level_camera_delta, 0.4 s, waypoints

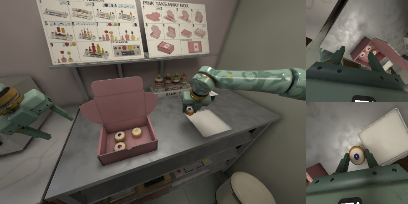R 189 340 409, 1 95 32, 100 1 -5, 46. L -318 263 233, 25 93 27, 64 -37 68, 70. Base. Head -18 35. Camera 443, 0 57 82, 100 0 0

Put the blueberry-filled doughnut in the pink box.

R415490457500486500499 L500500500 B500500501
